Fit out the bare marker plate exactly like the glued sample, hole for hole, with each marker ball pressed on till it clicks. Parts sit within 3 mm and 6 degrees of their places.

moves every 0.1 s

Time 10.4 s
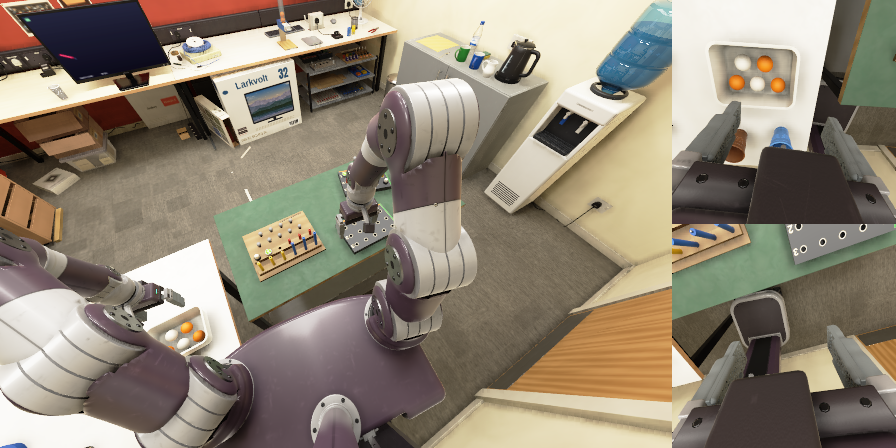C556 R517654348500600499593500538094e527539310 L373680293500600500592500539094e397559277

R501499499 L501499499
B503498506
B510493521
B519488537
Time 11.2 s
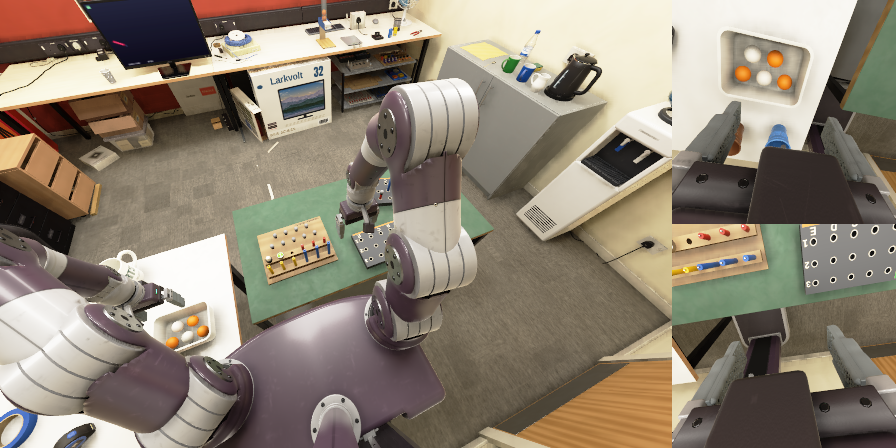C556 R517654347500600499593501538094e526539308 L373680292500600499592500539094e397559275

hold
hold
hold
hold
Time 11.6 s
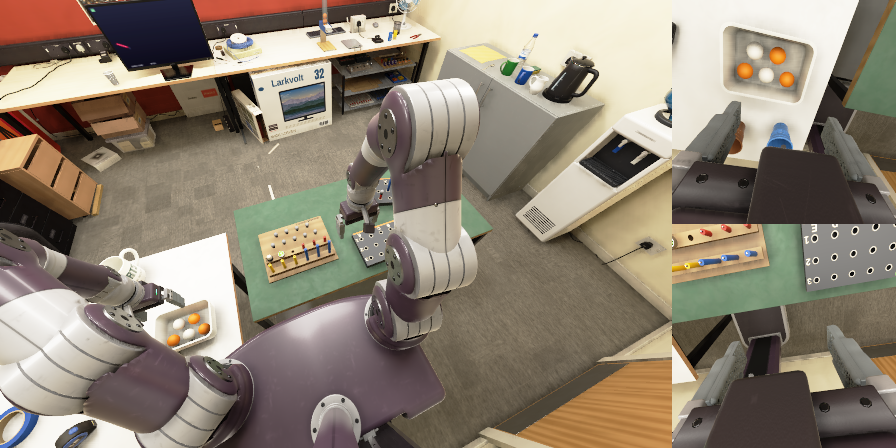C555 R517653348500600500593500538094e527539311 L373680294500600500592500539094e397559278

hold
hold
R501499498
hold
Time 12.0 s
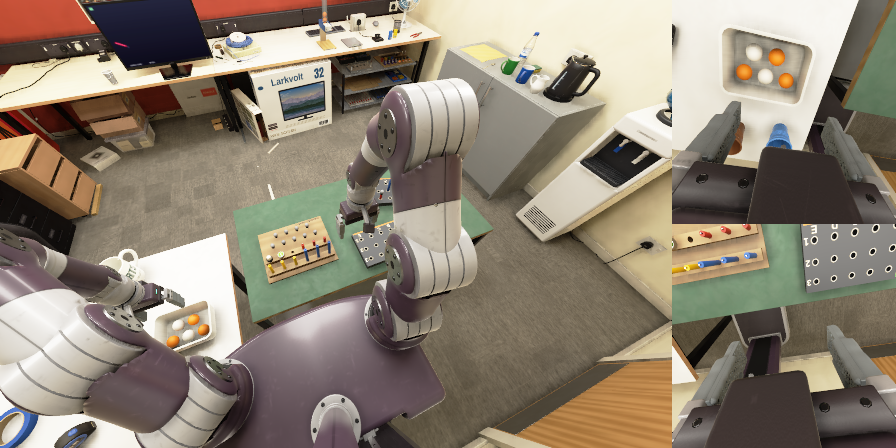C556 R517654348500600499593500538094e527539310 L373680293500600500592500539094e397559277

hold
R492505501500498500460
R482511503500495500460
R473517504500492500460
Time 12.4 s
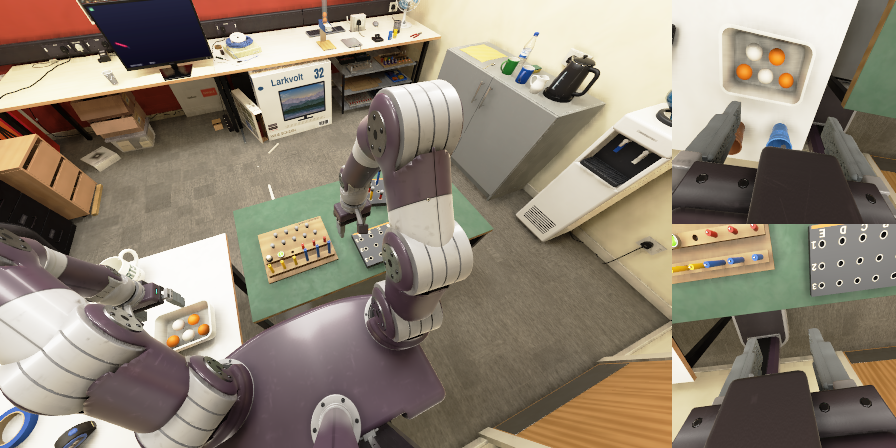C556 R511657349500600499590500543046e524541313 L373680293500600500592500539094e397559277

R466521505500489501485
R461525505500488501500
R458527505500487501500
R456527506501487501500
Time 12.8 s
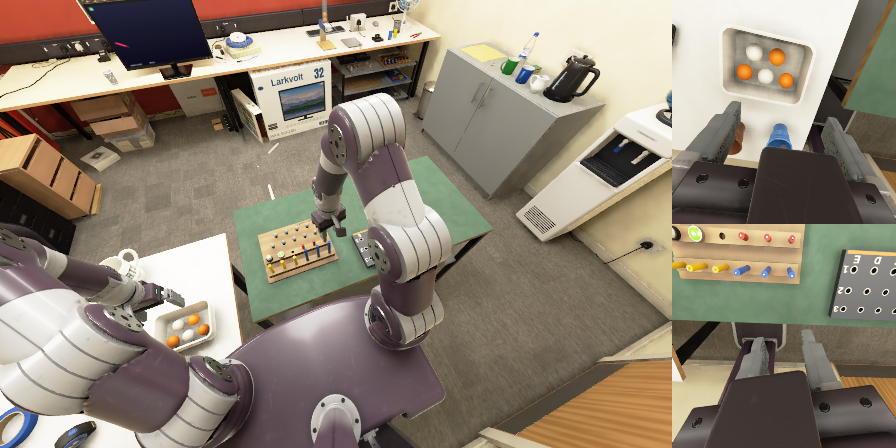C556 R494668352501600499581500559041e512549322 L373680293500600500592500539094e397559277

R456527506501487501500
R457527506501487501500
R457527506500487501500
R457527506500487502500
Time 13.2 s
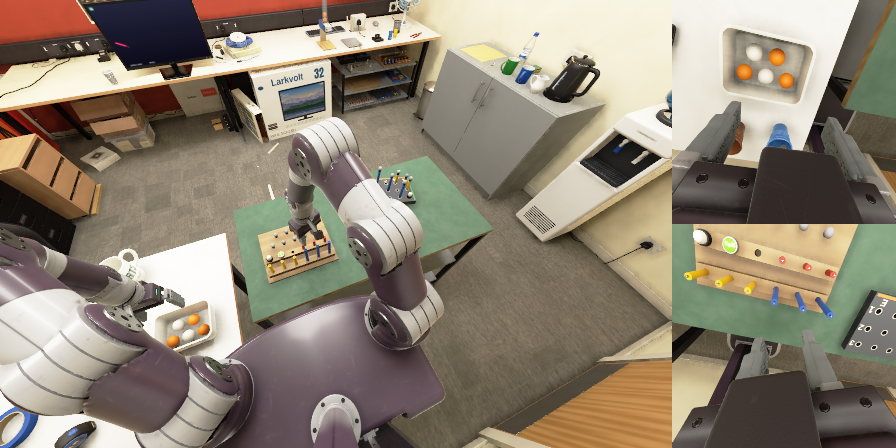C556 R477679354501600499570500571041e498562327 L373680293500600500592500539094e398559277

R457528507501487502500
R458529507501486501500
R459530506500486501500
R461533505500487501500
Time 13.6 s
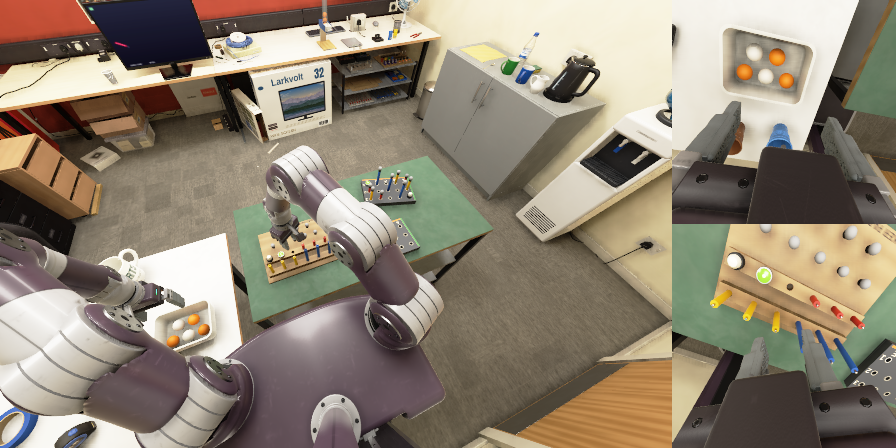C556 R456694358501600499552500585041e485577330 L374680293500600500592500539094e398559277

R464535506501487502500
R471537505501488502500
R478537503501489501500
R487530502501491501500
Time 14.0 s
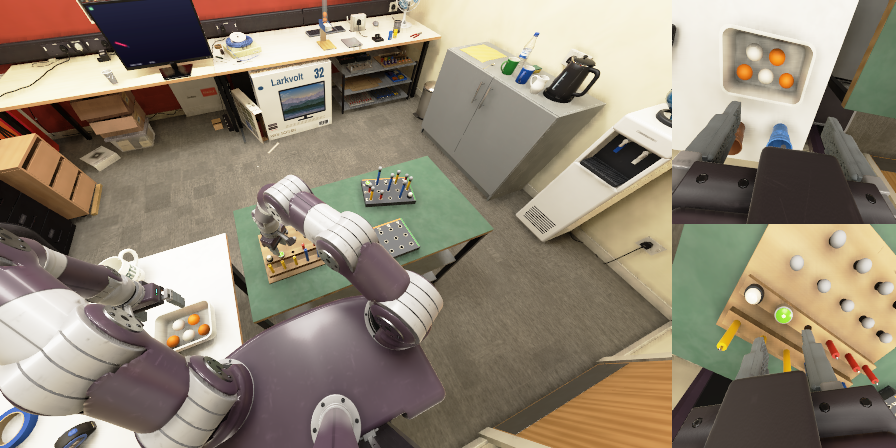C556 R444710360501600499536500593041e477597331 L374680293500600500592500539094e398559277

R495522500501494501500
R499511500501497501500
hold
hold
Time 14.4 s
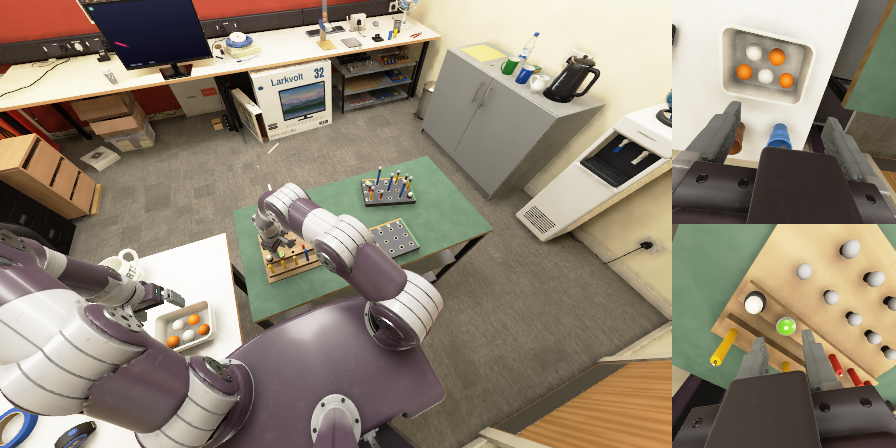C556 R443714360500600500533500595041e476603331 L374680293500600500592500539094e398559277

R501499500500500501500
hold
hold
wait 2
R502499499
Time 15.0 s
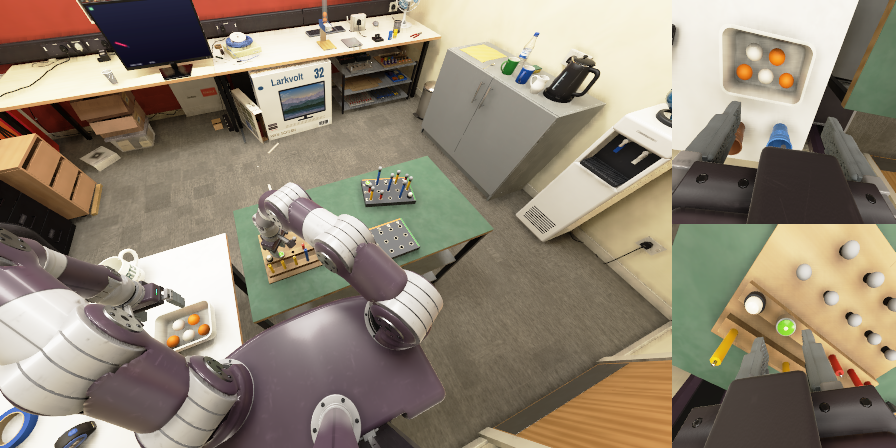C556 R443714360500600500533500595041e476603331 L374680293500600500592500539094e398559277

hold
R502498499
hold
hold
hold
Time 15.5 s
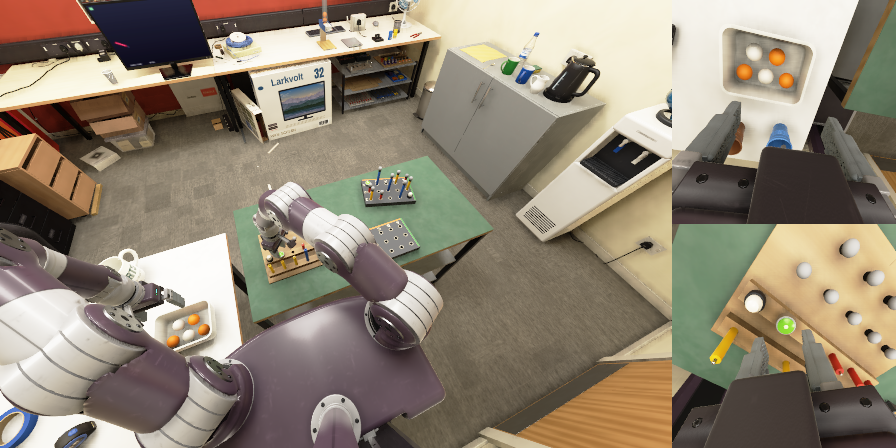C556 R443714360500600500533500595041e476602331 L374680293500600500592500539094e398559277

R500511501
R500521503
R501517502
R501507500
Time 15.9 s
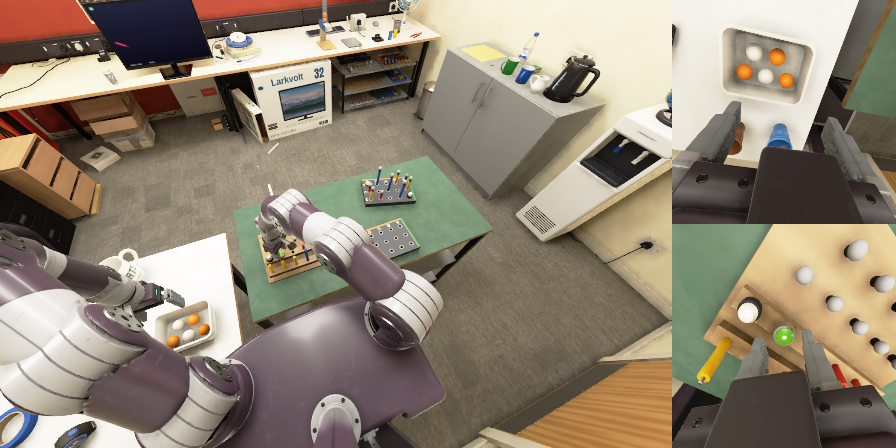C556 R443720361500600500533500595041e476609332 L374680293500600500592500539094e398559277

R501507499
R502511499
R502511499
R501509500
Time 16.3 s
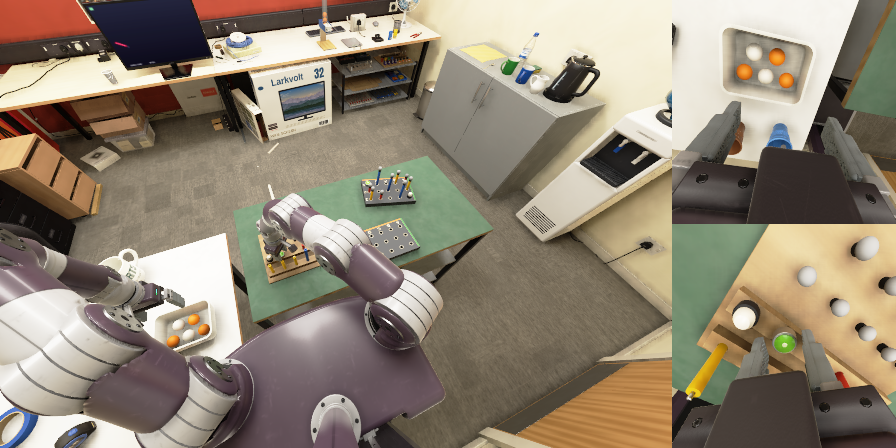C556 R443724361500600500533500595041e476613332 L374680293500600500592500539094e398559277

R501505499
hold
hold
hold
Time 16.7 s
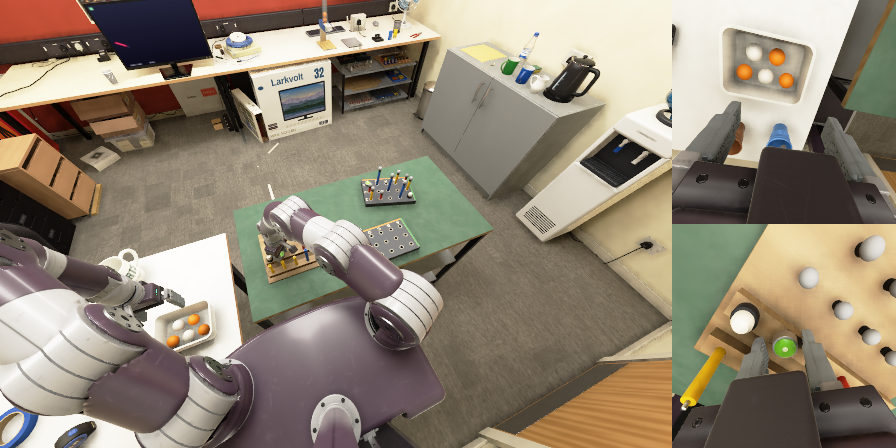C556 R443726361500600500533500595041e476615332 L374680293500600500592500539094e398559277

R501499500500500500460
hold
hold
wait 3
R501493499
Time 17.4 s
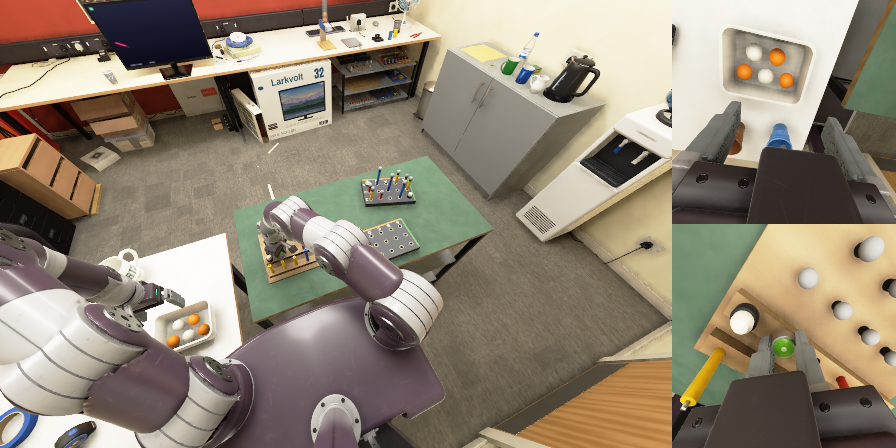C556 R443726361500600500533500595026e476615332 L374680293500600500592500539094e398559277

R502484500
R503474501
R506468504500501500500
R518468515
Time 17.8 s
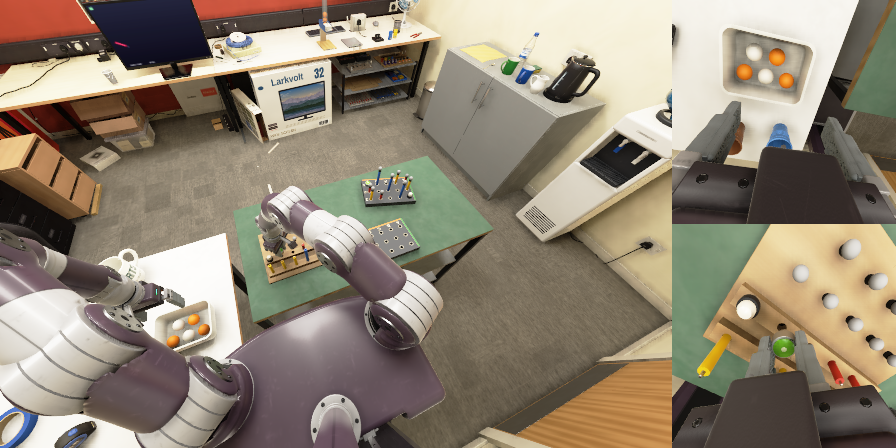C556 R444716362499600500533500594026e477605332 L374680293500600500592500539094e398559277

R531473526500502500500
R539484533500503500500
R543493535500503499500
R544498535500502499500
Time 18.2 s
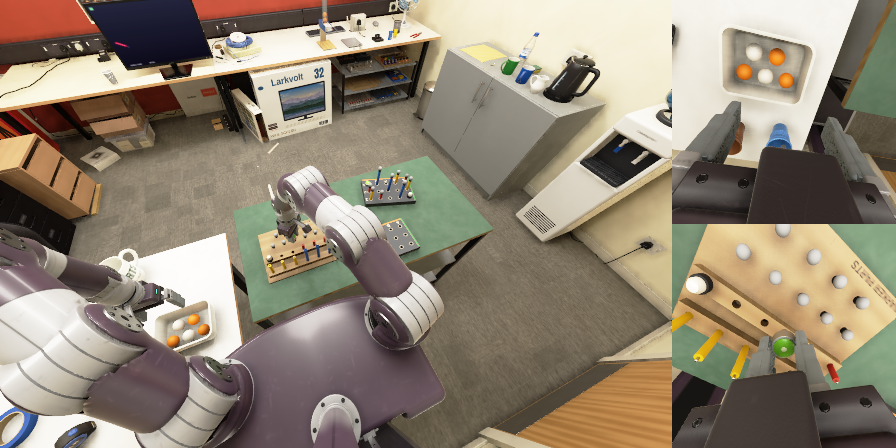C556 R457709373499600500536500593026e487598341 L374680293500600500592500539094e398559277

R545500533500502499500
R549501527501503500500
R552502522501503500500
R555502514
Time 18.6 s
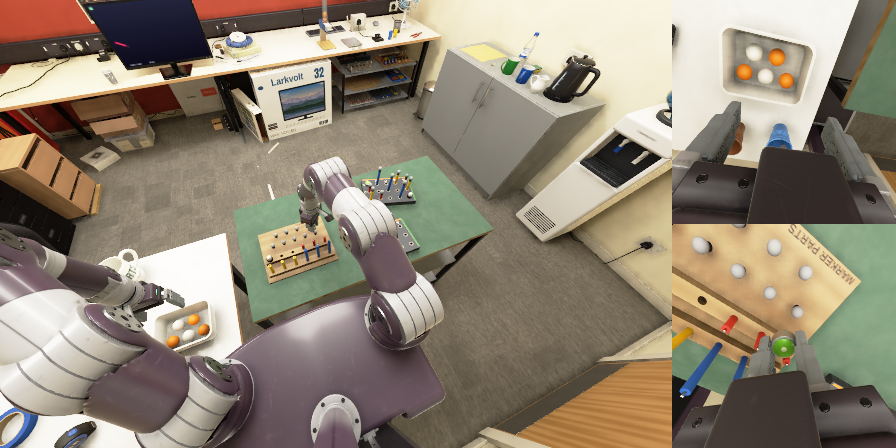C556 R480709387499600500540500592026e500598348 L374680293500600500592500539094e398559277

R556502507500502499500
R556502499500503499500
R556502493500503499500
R555502487500502500500
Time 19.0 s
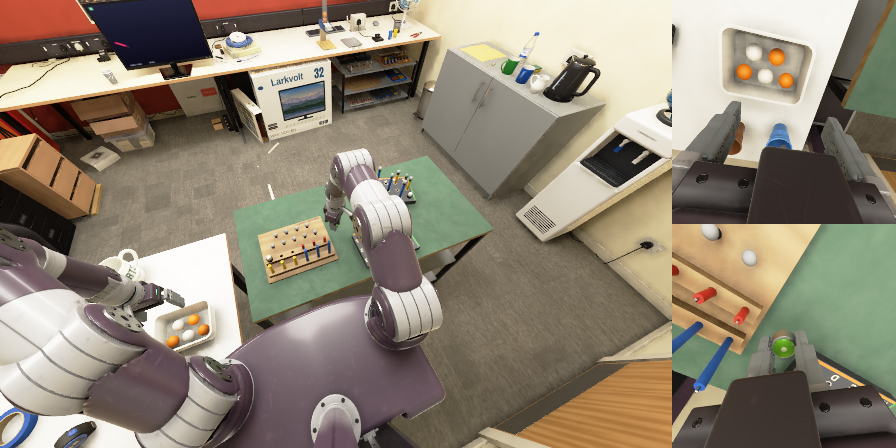C556 R503711388499600500543500590026e514594352 L373680293500600500592500539094e397559277

R554502484500502500500
R551503484500503499500
R546505485
R535506489500501499500
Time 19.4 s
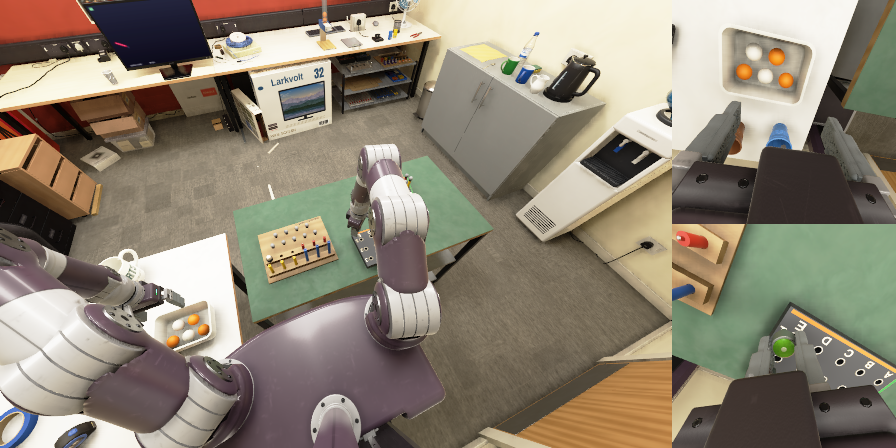C556 R525712382499600501546500589026e528592353 L373680293500600500592500539094e397559277

R523507492500501500500
R512504495
hold
hold
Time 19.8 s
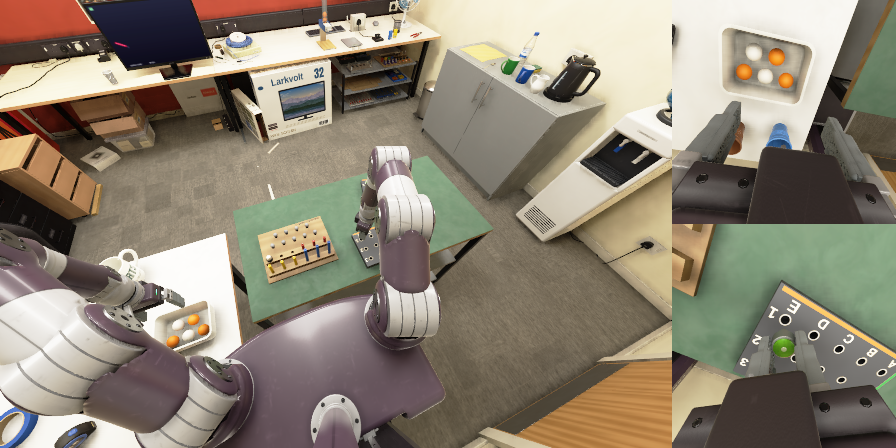C556 R531714380499600500547500588026e533593353 L373680293500600500592500539094e397559277

hold
hold
hold
R500500499
hold
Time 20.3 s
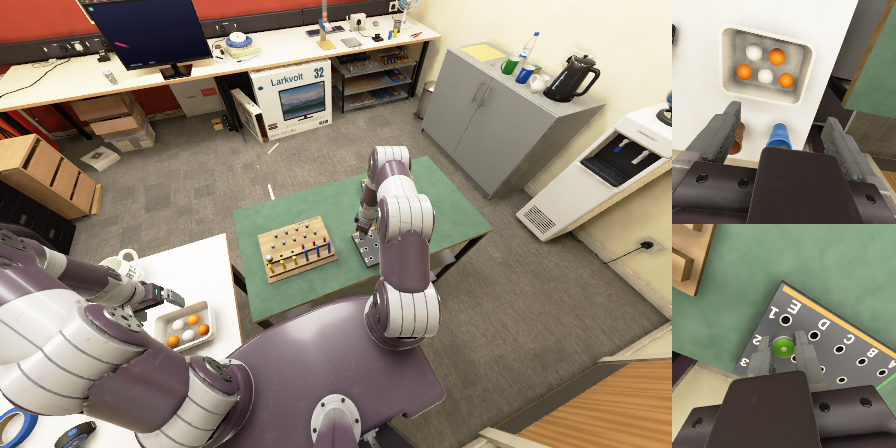C556 R531714380499600500547500588026e533593353 L373680293500600500592500539094e397559277

hold
hold
R499505502
R498510504499500500500
R499508503
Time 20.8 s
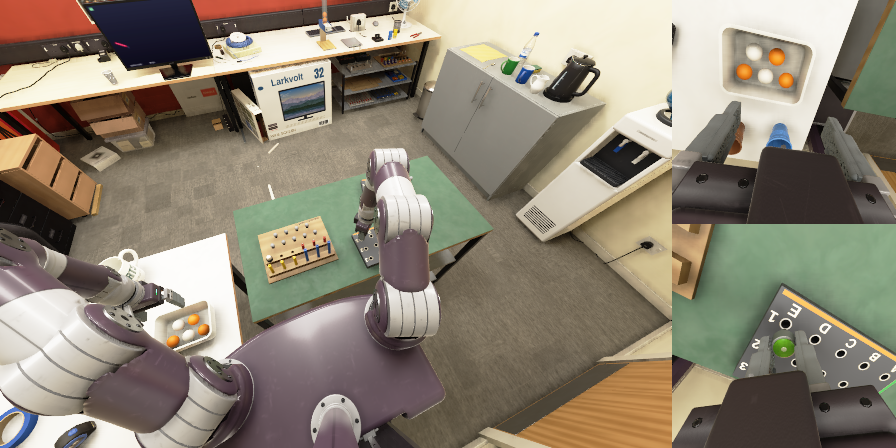C556 R530717381499600500547501588026e532596354 L373680293500600500592500539094e397559277

R500504501
R501505500
R501507498
R501509498
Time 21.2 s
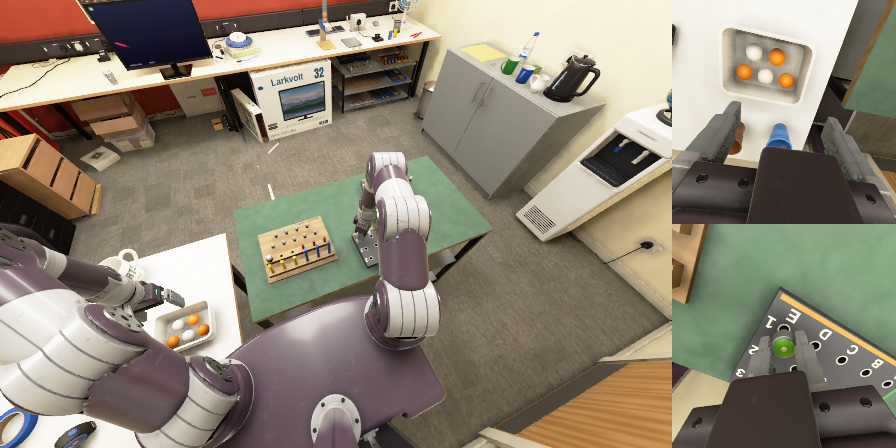C556 R530720381499600499547501588026e532599355 L373680293500600500592500539094e397559277

R500509500
R500509500
R500510499
R501509499
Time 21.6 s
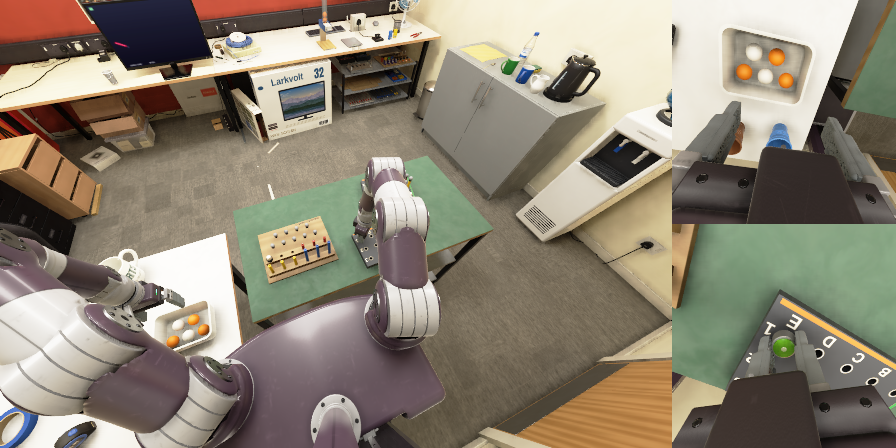C556 R530724381499600499547501588026e532603355 L373680293500600500592500539094e397559277

R501506499
R500503499
hold
hold
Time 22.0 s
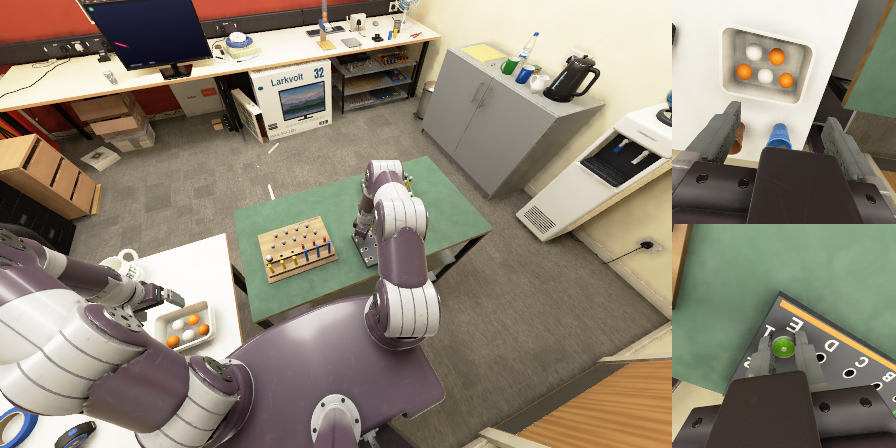C556 R530726382499600500547501588026e532605356 L373680293500600500592500539094e397559277

hold
R500501499500500501514
hold
hold
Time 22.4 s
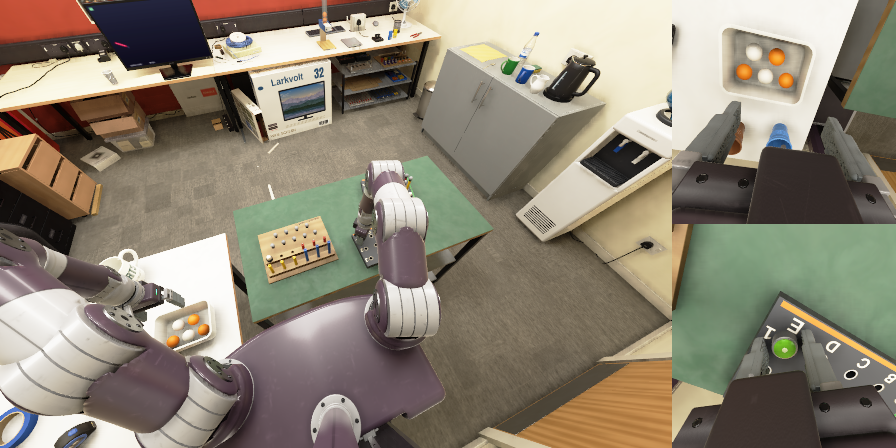C556 R530727381498600499547501588040e532605356 L373680293500600500592500539094e397559277

hold
hold
hold
R501493499500500500492
R500486499
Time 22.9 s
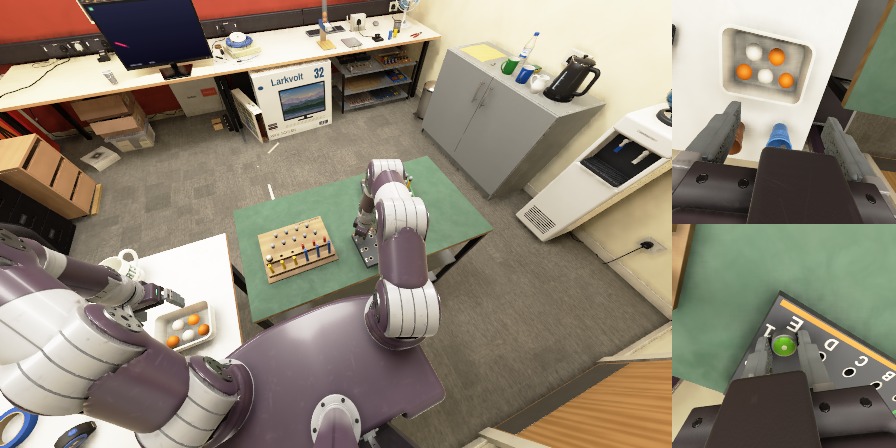C556 R530725381498600500547501588032e532604355 L373680293500600500592500539094e397559277

R495480500500499501500
R488477502500497502500
R475480505501495503500
R462486508501494504500
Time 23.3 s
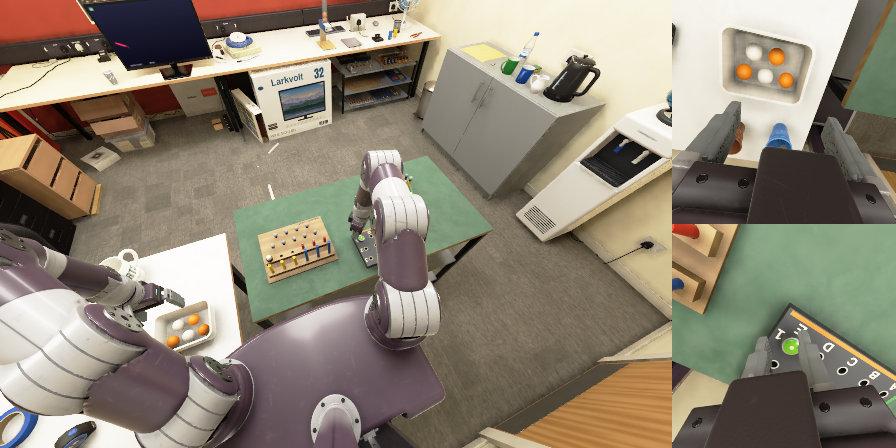C556 R522716383495600501542502591032e529596354 L373680293500600500592500539094e397559277

R455491508501493504500
R453495509502492505500
R453498509502492505500
R453499509502492505500
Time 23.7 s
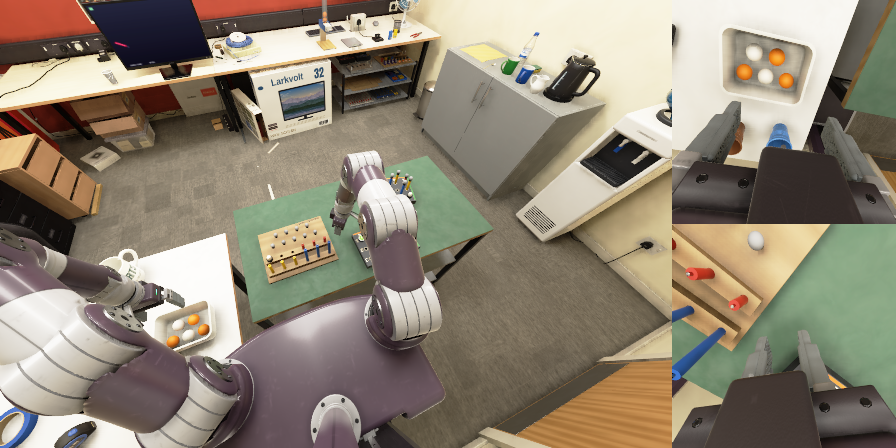C556 R502715387489599502531502595032e518597353 L373680293500600500592500539094e397559277

R453501508502492506500
R454503509502493506500
R458507507501493505500
R463511506501494505500
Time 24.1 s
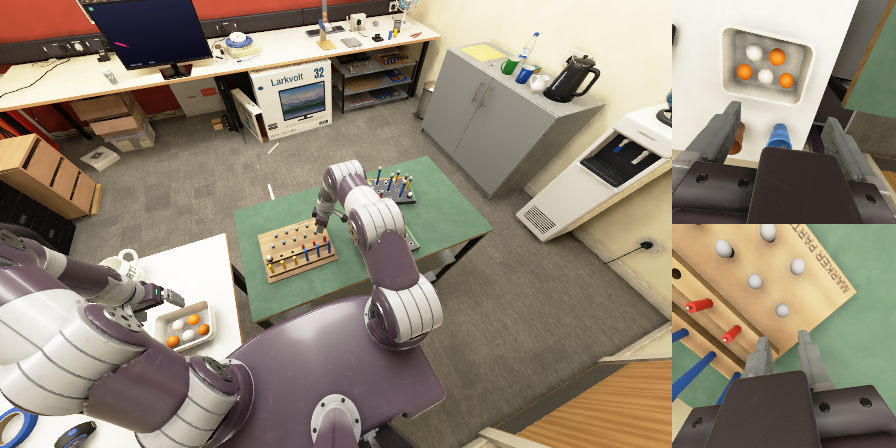C556 R482717391482598502520502598032e508603352 L374680293500600500592500539094e397559277

R475514504502495504500
R487513503502496503500
R495508501
hold
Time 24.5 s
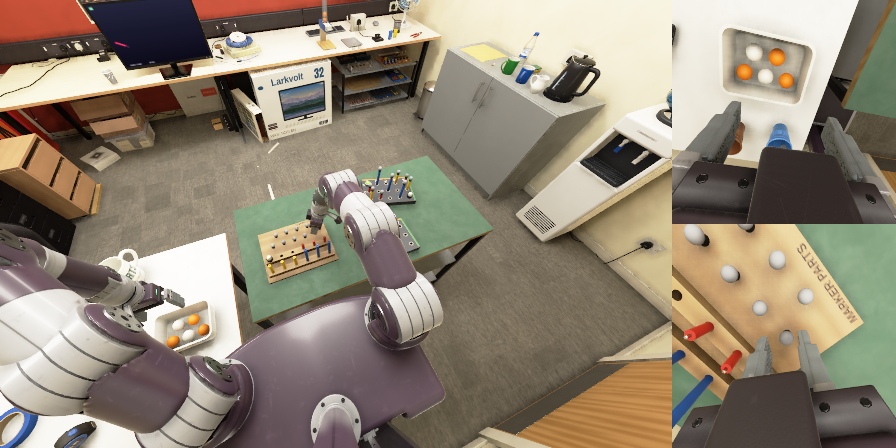C556 R476722392479598503515501599032e505610351 L374680293500600500592500539094e397559277

R501500499
hold
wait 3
R502499500
hold
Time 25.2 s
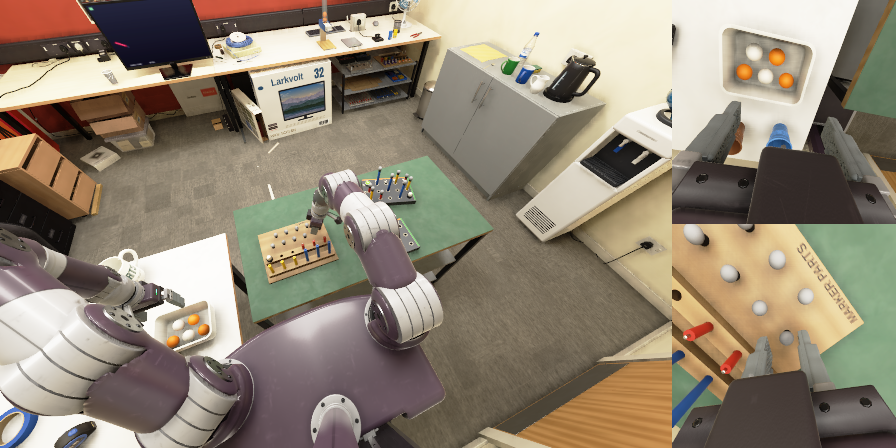C556 R477722392479598503516501599032e505611351 L374680293500600500592500539094e397559277

hold
hold
R500509500
R499518500
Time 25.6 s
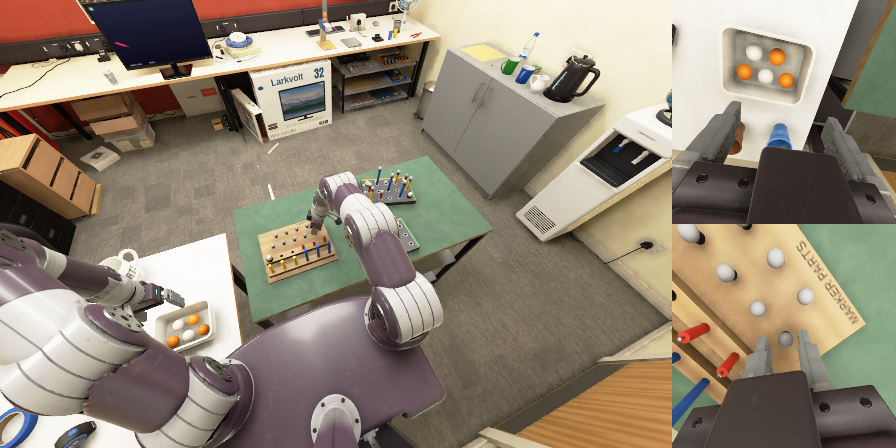C556 R477725392479598503516501599032e505612351 L373680293500600500592500539094e397559277

R499513500
R500505500
R501505499
R501507499
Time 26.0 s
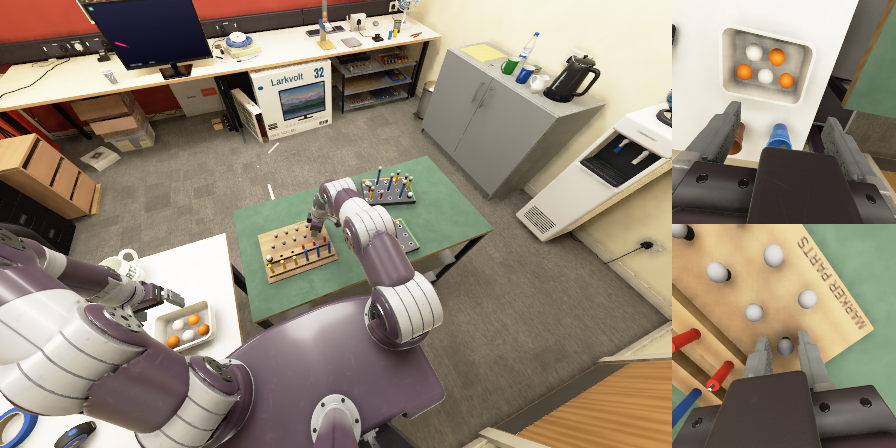C556 R476728392479598503516501599032e505617351 L374680293500600500592500539094e397559277

R501505499
R501502499
hold
hold
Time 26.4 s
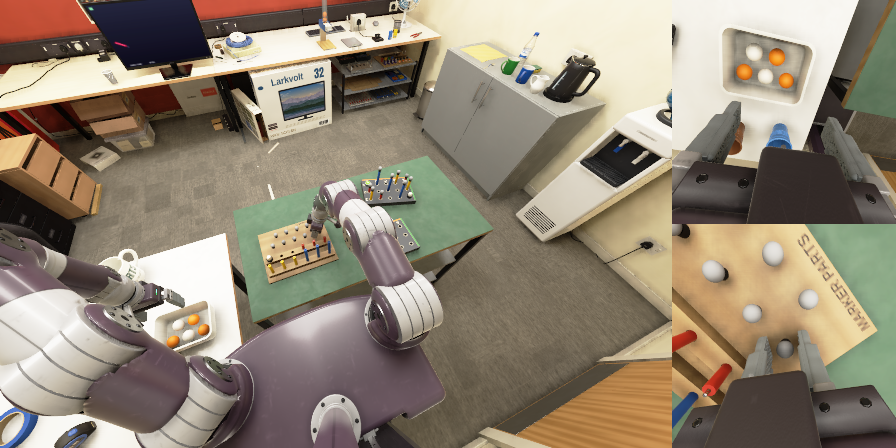C556 R476730392479598503516501599032e505619351 L374680293500600500592500539094e397559277

R501499499500500500468
hold
hold
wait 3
R500493499
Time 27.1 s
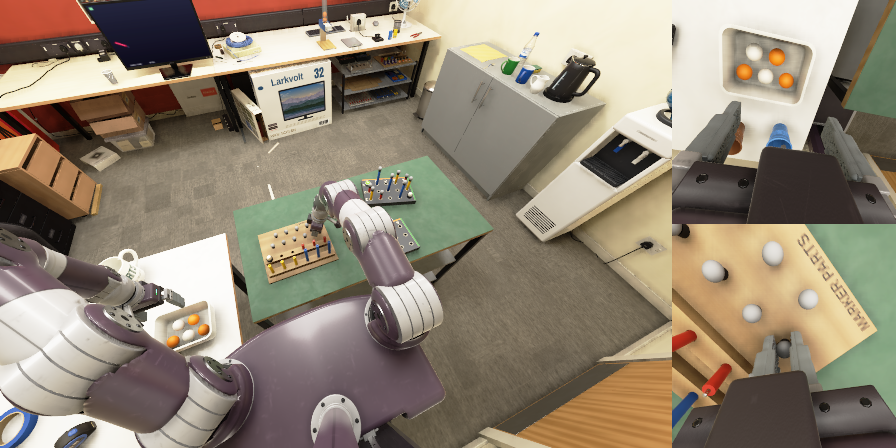C556 R476730392479598503516501599017e505619351 L374680293500600500592500539094e397559277

R501487499
R502480498
R504474496
R510470490500500500500
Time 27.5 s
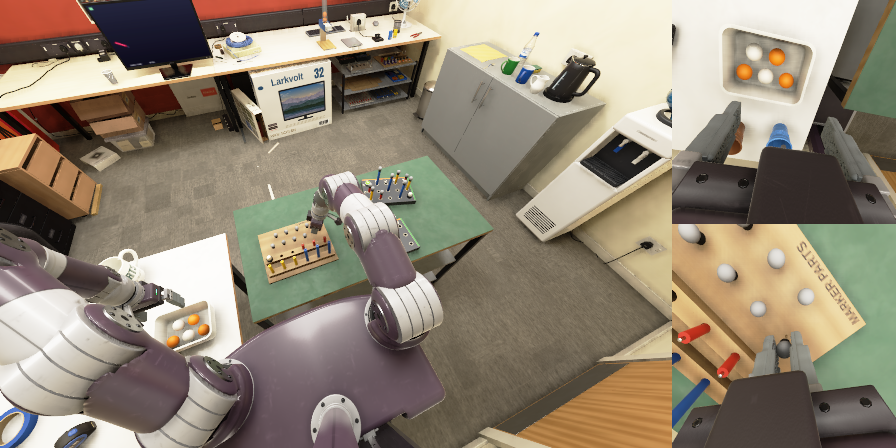C556 R477722391479598503516500599017e506610351 L374680293500600500592500539094e397559277

R516470483e506460499 Le500501500
R521476478
R523485476
R518495480
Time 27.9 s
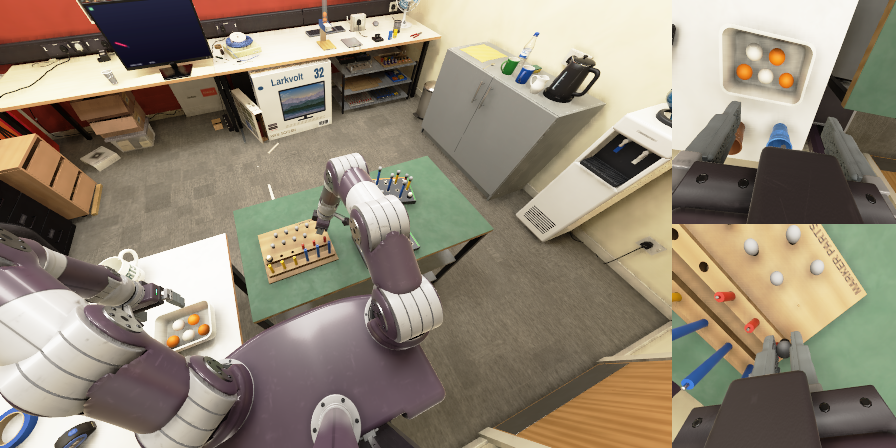C556 R485712383478598504516500599017e509595350 L373680293500600500592500539094e397559277

R513502486500500500500
R507503492
hold
hold
